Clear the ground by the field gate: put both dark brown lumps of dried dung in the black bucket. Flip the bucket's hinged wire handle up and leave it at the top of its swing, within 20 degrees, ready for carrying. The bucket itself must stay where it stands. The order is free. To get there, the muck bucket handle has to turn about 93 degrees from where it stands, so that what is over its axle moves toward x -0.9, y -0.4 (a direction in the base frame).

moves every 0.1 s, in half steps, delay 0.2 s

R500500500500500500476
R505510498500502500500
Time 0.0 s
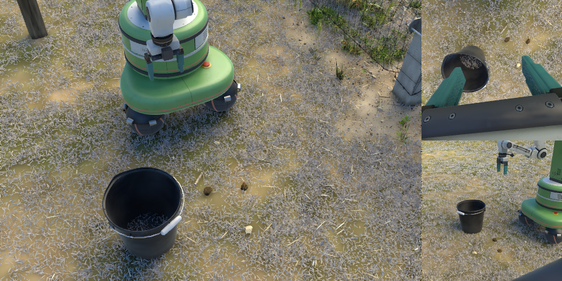C547 R460733543500600500591500541094e449692625

R515526494500504500500
R527548490500514500500
R537566485500528500500
R543580481500542500500
R548586478500550500500
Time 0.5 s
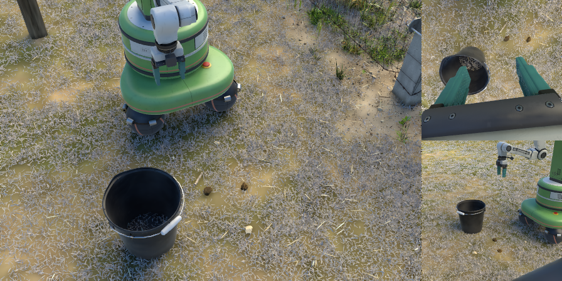C547 R463740541500600500594500535072e451693624

R550590479500554500500
R550590479498556499500
R549590481498556499500
R547590480500556500500
R548590478500554500500
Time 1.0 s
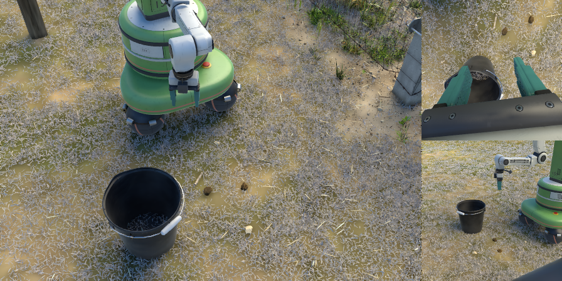C547 R476764535500600500599500488070e463699620

R550588479500554500500
R549586481500550500500
R544582481500544500500
R537568485498530499500
R527548490498516499500
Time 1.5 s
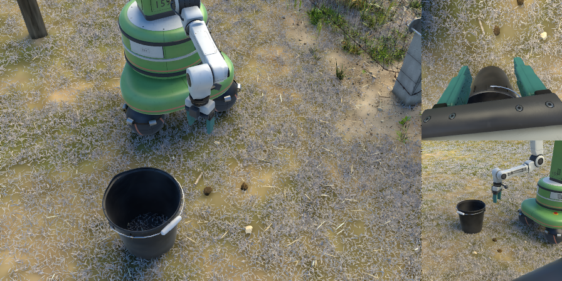C547 R489788530500600501583500444070e475704610

R515526493
R506510496
hold
hold
hold
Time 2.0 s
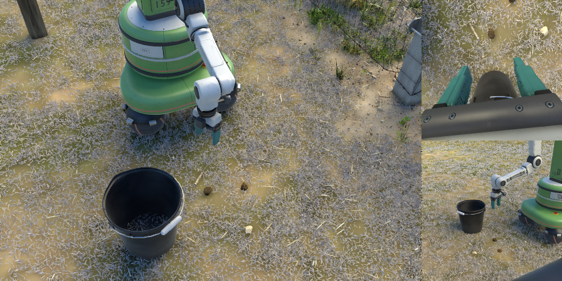C547 R494797528500600500576500435070e479705604

R500502500
R500508500e494508498
R500516500e494518500
R499526502e497530501
R500534500e500538500
R500542500e501542498
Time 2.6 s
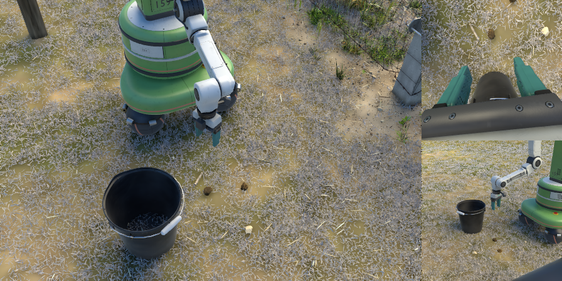C547 R494799528500600500576500435070e478707604

R500550500e501542496
R500552500e503542497
R500546500e501542498
R500540500e500542500
R500540500e500542500
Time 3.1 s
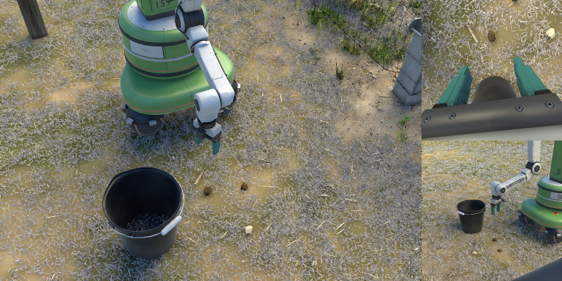C547 R494812528500600500576500435070e478717603

R500542500e500542500
R500540500e500542500
R500540500e500542500
R500540500e500542500
R500542500e500542500
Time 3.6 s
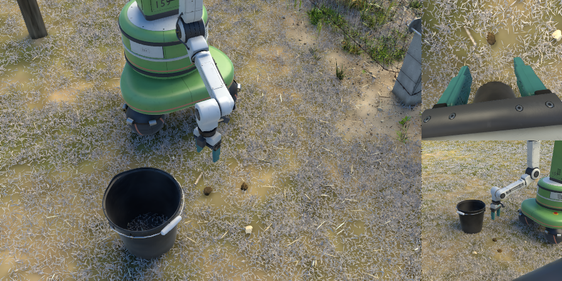C547 R494823528500600500576500435070e478728603

R500542500e500542500
R500540500e500542500
R500542500e500542500
R499540502e500542500
R500538500e499542502
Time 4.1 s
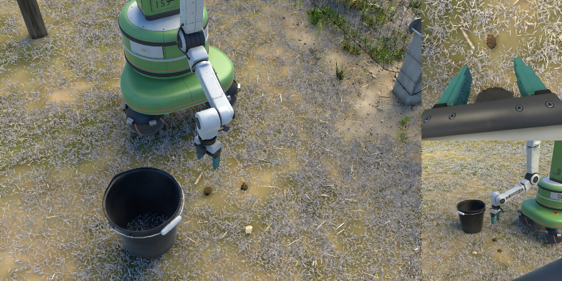C547 R494834528500600500576500435070e478739603

R500540500e500542500
R500542500e500542500
R500542500e500542500
R500542500e500542500
R500540500e500542500
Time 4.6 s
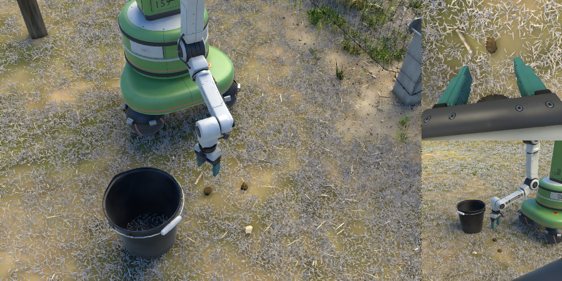C547 R494845528500600500576500435070e478750603

R500540500e500542500
R500542500e500542500
R500542500e500542500
R500542500e500542500
R500538500e499542502
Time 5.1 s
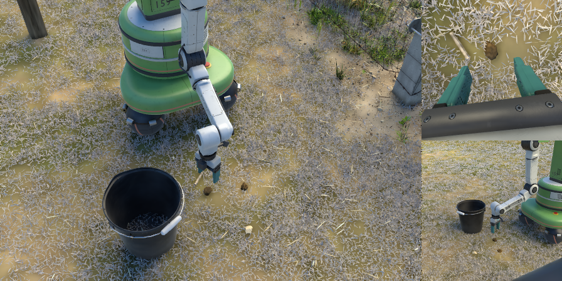C547 R494856528500600500576500435070e478762603

R500532500e497542503
R500522500e497534503
R500514500e499520502
hold
hold
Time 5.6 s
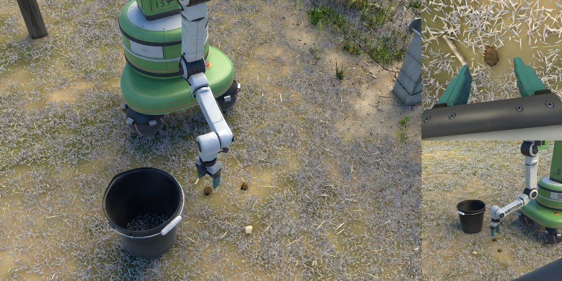C547 R494864528500600500576500435070e478772604

hold
hold
R498518499500500500483
R496538499
R494556498
R494564498
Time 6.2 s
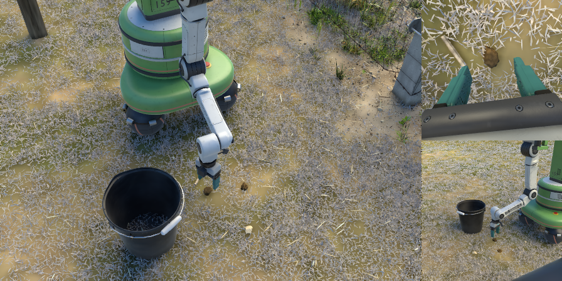C547 R493867528500600500576500435070e478773603

R498558499
R500544500
R500524500
hold
hold
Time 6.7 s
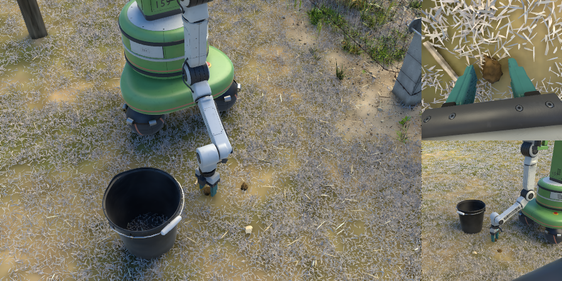C547 R493881527500600500576500435053e482774596

hold
R499502502
R500504500
R500508500
R500508500
R500508500
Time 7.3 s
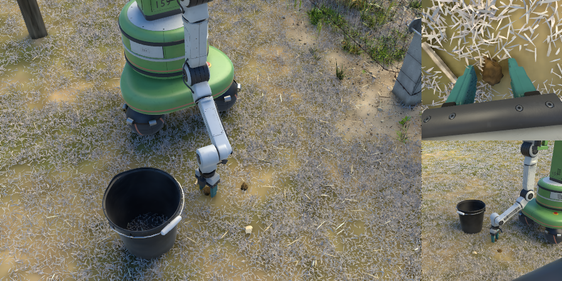C547 R493882527500600500576500435053e482774595

R500508500
R500500500
hold
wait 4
R500500500500500500496
hold
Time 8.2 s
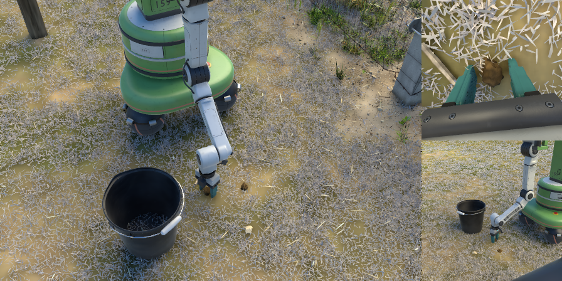C547 R493883528500600500576500435053e482774595

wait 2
R501500498500500500496
hold
R500500500500500500496
hold
R500500500500500500496
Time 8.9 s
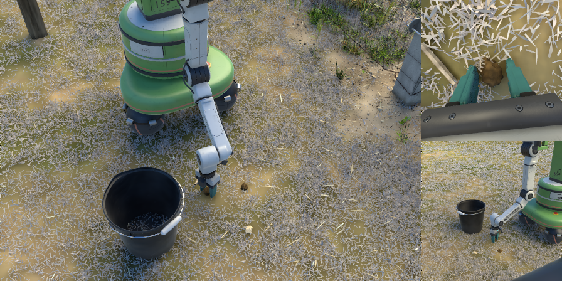C547 R493883527500600500576500435046e483774595

hold
R500500500500500500496
hold
R500500500500500500496
hold
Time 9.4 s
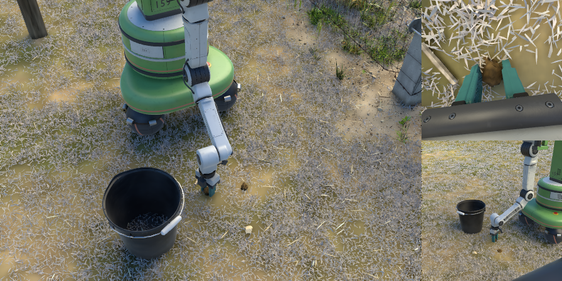C547 R493883527500600500576500435034e483774595

R500500500500500500496
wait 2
R500482500
R500460500
R496430499
R494408494500504500500
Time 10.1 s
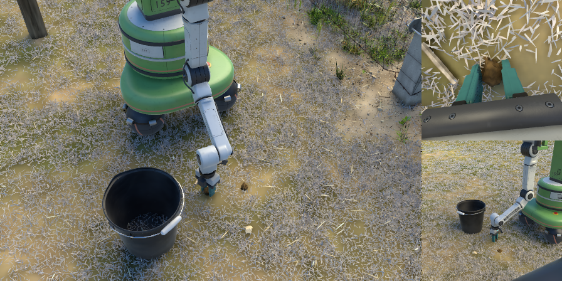C547 R493882527500600500576500435033e482774595

R489394490498510499500
R484390484496516499500
R478390478494522500500
R474390472494526500500
R470392471494528498500
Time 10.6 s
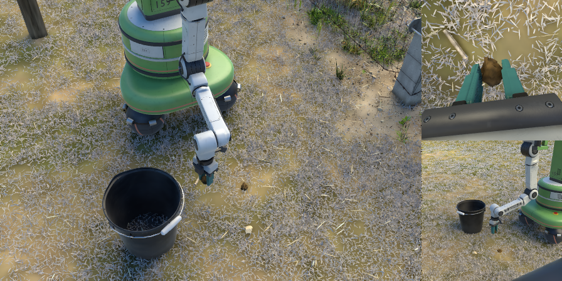C547 R490858526501600498572498430033e478773606

R467392467493530496500
R466394465493530496500
R464394464492530497500
R459400460492530497500
R452406456493528496500
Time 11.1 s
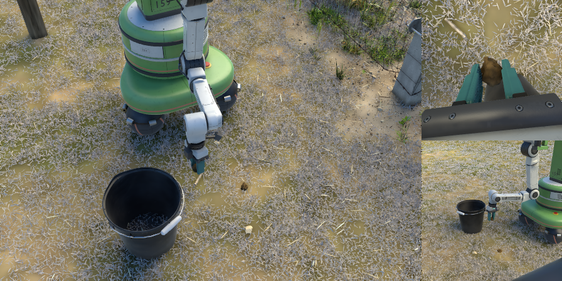C547 R483829518502600491552492415033e478772607

R440418446494528494500
R430432440493530496500
R421450435493530496500
R416466431494528494500
R411484427494528494500
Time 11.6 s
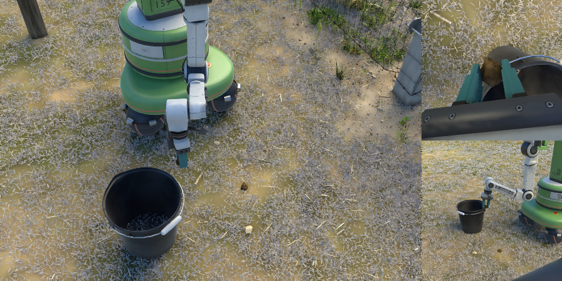C547 R468806505503599484527484405033e483774593

R411494427493526496500
R413500432495522496500
R418502436496516499500
R437502451496508499500
R457500466497504501500
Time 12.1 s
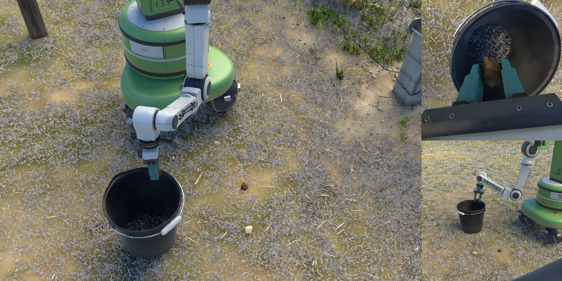C547 R445802487504598479503479402033e483771569

R478500484
R494500494
hold
hold
R499518502
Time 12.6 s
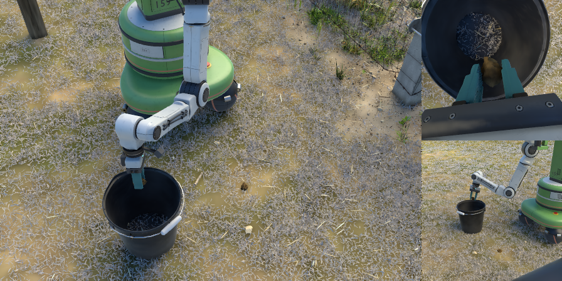C547 R435802479503597477499477403033e481768558

R499538502501502498500
R501562504503506497500
R501578504505508498500
R498596506507510498500
R498606506507512498500
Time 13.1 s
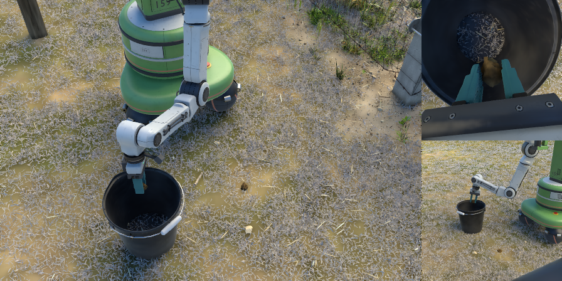C547 R435812480504598479496479402033e481769560

R499610504506512500500
R499610504504510499500
R499610502503506499500
R500610500
R500608500
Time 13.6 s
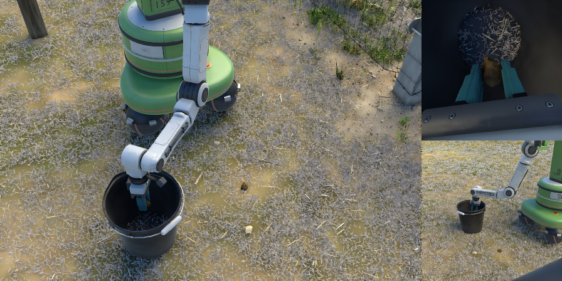C547 R435840481504599484486485402033e481768559

R500604500
R500590500
R501572498
R501554498
R500536500499502502520
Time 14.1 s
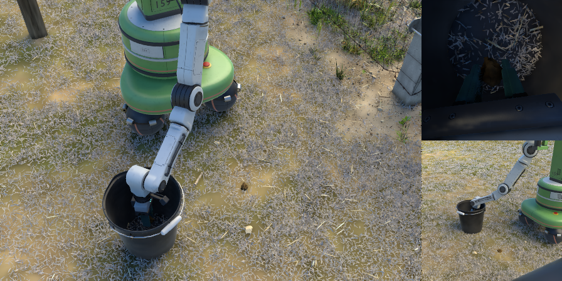C547 R435867481504599485486485402033e475763547

R499518502
R499506502500500500500
hold
hold
hold
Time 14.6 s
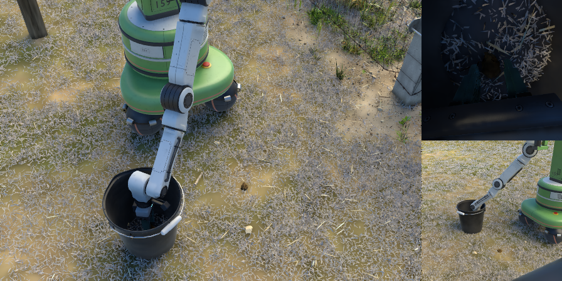C547 R435874481503599484485485402044e467754537

hold
hold
hold
hold
hold
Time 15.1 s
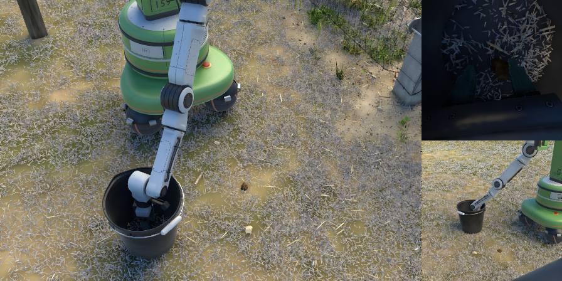C547 R435874481503599484485485402053e467754536

R503486499
R503468499
R499446502e555544555
R497432501
R497416501
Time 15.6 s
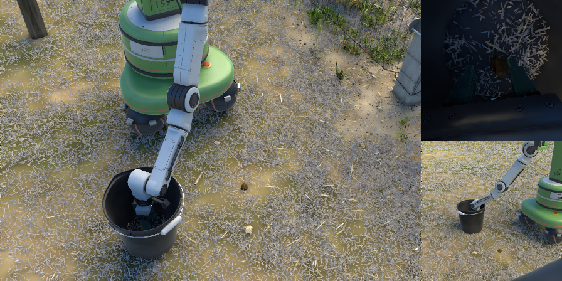C547 R435869481503599484486485402053e472759542

R500400500
R501386498
R501382498497500501500
R501382498495498502517
R501384496492494504500
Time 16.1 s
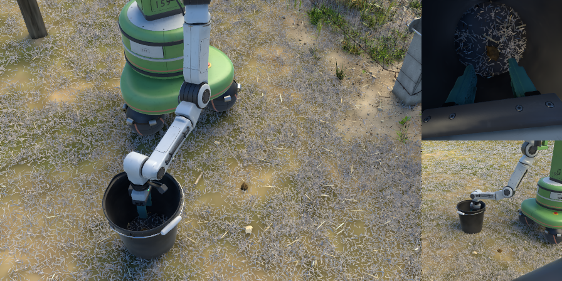C547 R435844481503599484486484402053e482767555

R503384497492488506500
R508384501493482508500
R527392507495476509500
R550406519499470508500
R572432529504468508500
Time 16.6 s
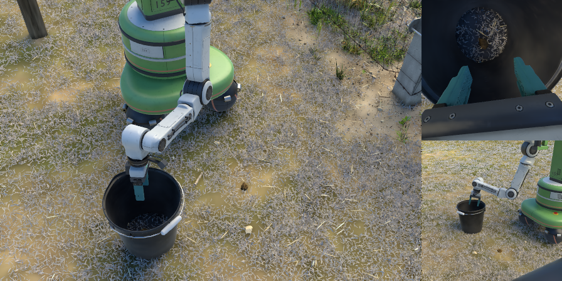C547 R436814481499597477496477403070e484769562

R593462538506468508500
R604492542506468506500
R606514547506466506500
R604528548504466506500
R601538550504468506500
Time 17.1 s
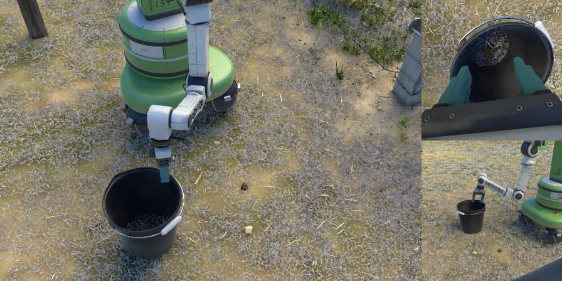C547 R458802490498598480525481405070e486773575

R597544550506468506500
R594548551507468504500
R592554553508466503500
R588558551509466503500
R586560553509468503500
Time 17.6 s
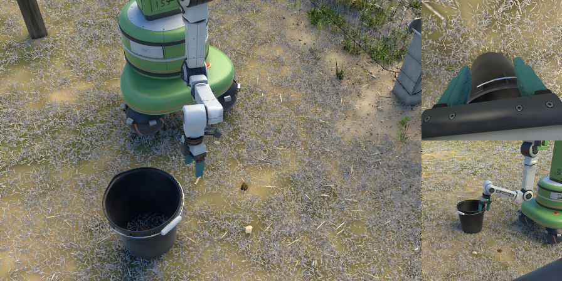C547 R483813504497599484553487416070e481774594

R585560555510468501500
R585560555511468499500
R585562555511466499500
R586562553511466499500
R584562552511468499500
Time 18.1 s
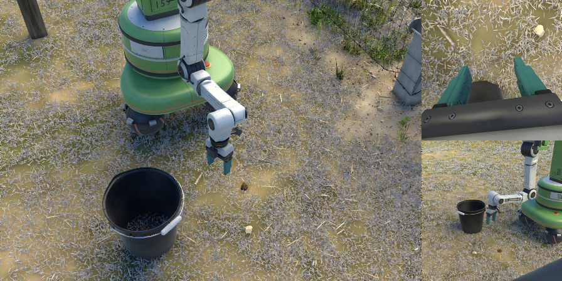C547 R506829517499600492576496435070e477773601

R580566549508472501500
R575574547506476500500
R562582540504482499500
R547586529501488498500
R530578519
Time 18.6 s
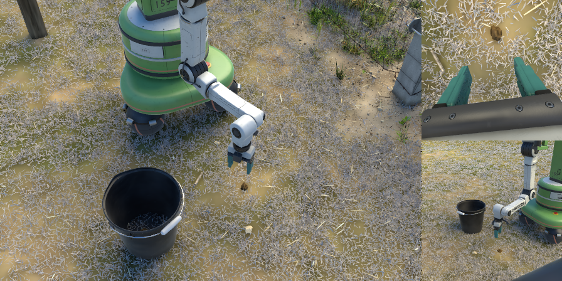C547 R527847531499600500590501457070e479773599

R514558509
R504534501
R500514500
hold
hold
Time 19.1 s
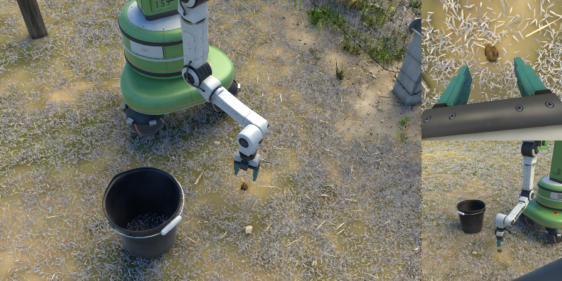C547 R533863534500600500592500460070e483774595

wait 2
R500516500502500501496
R498534499
R498552499
R498562499
R500562500
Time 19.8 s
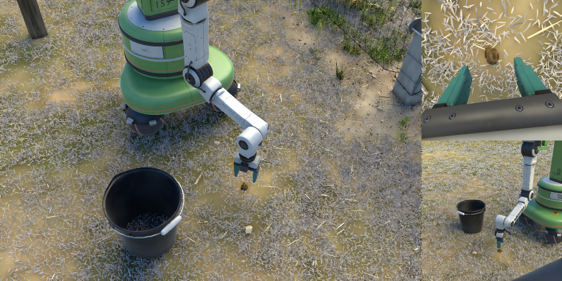C547 R533866534500600500592500460070e484774594

R500552500498500499496
R499538502
R499526502500500500496
R500514500
R501504498500500500496
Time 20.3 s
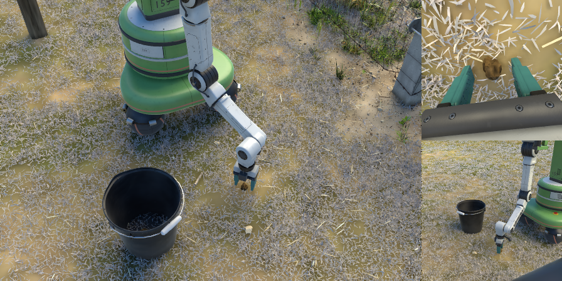C547 R532881534500600500592500460062e489774588

hold
R500498500500500500496
hold
R499500502500500500496
R500500500
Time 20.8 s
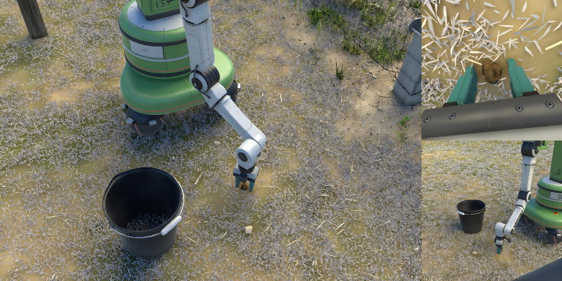C547 R532883534500600500592500460050e491774587

R500500500500500500496
hold
R500500500500500500496
hold
R500498500500500500496
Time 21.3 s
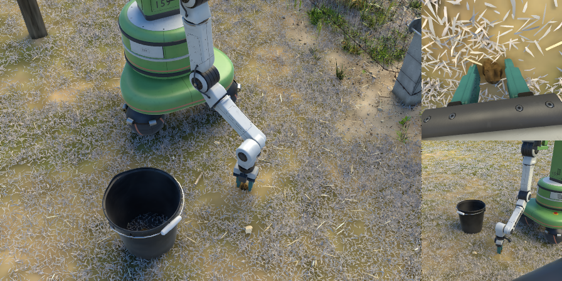C547 R532883534500600500592500460042e491774587

hold
R500500500500500500496
hold
R500500500500500500496
hold
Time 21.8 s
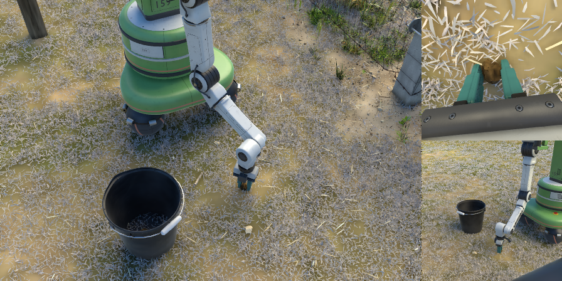C547 R532882534499600500592501460031e491774587

R500500500500500500496
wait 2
R500484500
R496464499
R488438492
R477418486500502500500
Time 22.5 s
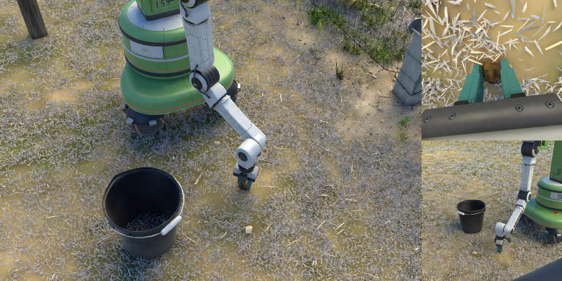C547 R532881534500600500592501460030e490774588

R464408477498508499500
R450408468498514499500
R439412462497522501500
R434416458497528501500
R430420457496532501500
